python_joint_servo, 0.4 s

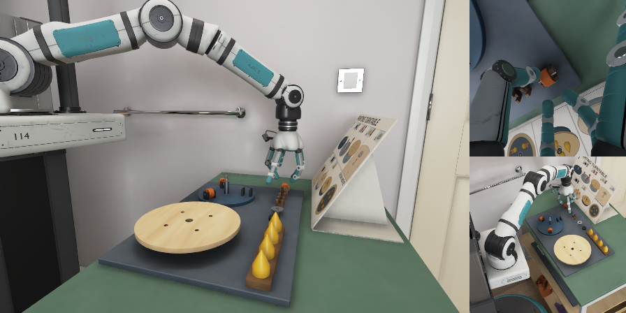R joints -42 64 57 0 59 32, 582 473 67, 0 0 -100, 99 17 0, 41, tips 0 -28 146, 112 -36 130, 17 23 146, -17 23 147, -112 -36 130. Torso joints 666. Base. Camera 793 -312 288, -44 88 -19, 89 45 0
arm.servo_j([-0.734, 1.108, 1.002, 0.004, 1.025, 0.563])
arm.gripper.move(0.041)
arm.move_thumb(0.000, -0.028, 0.146)
arm.move_index(0.112, -0.036, 0.130)
arm.move_middle(0.017, 0.023, 0.146)
arm.move_ring(-0.017, 0.023, 0.147)
arm.move_little(-0.112, -0.036, 0.130)
torso.move(0.666)
base.move(0.000, 0.000, 0.000)

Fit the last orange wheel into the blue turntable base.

arm.servo_j([-0.733, 1.135, 0.997, 0.005, 1.004, 0.562])
arm.move_index(0.114, -0.037, 0.128)
arm.move_middle(0.016, 0.023, 0.146)
arm.move_little(-0.114, -0.037, 0.128)
